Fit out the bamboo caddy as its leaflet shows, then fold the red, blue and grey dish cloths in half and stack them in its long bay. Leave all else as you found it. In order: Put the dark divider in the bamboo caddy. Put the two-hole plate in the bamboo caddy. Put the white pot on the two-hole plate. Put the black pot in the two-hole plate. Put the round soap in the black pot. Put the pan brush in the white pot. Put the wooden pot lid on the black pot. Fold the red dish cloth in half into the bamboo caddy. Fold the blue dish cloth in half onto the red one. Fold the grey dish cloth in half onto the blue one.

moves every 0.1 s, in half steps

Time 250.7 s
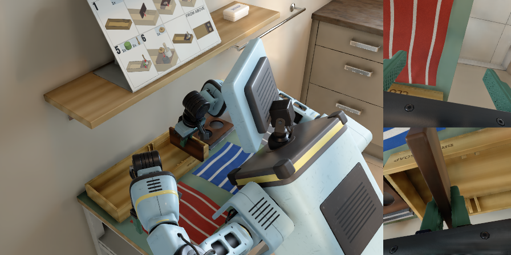C538 R484737530478595522430500428011e554702566 L464730437500600499431499428110e489688366

Re504486500 L502474499e493482497
Re506480501 L502470499e493474497
Re504482500 L500468500e496468498
Re504482500 L498466501e496468498
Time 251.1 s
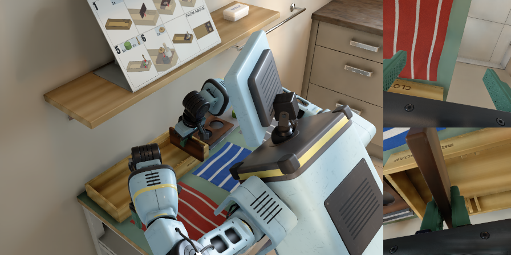C538 R484737530478595522430500428011e555699566 L464723437500600499431499428110e488683365

R498500501e504482500 L498468501e496470498
R500498500e504486500 L500476500e496476498
R500498500e503490501 L500484500e497484499
Le496496500
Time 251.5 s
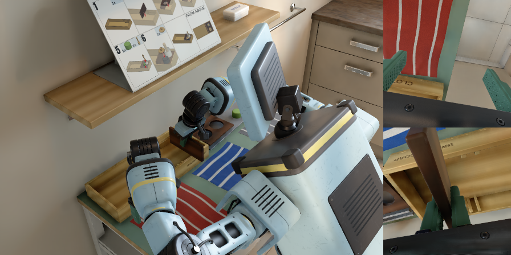C538 R484737530478595522430500428011e556696566 L464719437500600499431499428110e487677365

L498498501
hold
hold
hold
R501498502 B500501500
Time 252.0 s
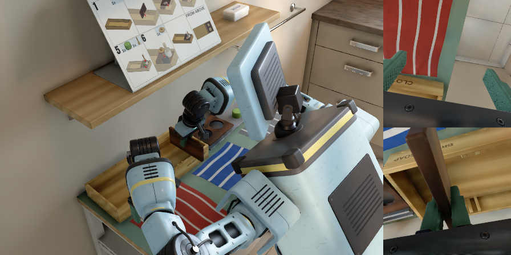C538 R484737530478595521430500428011e556696566 L464718437500600499431499428110e486677365

R506500506 B500503500
R511500510 B500507500
R513500513 B500510500
R514498515 B500512500
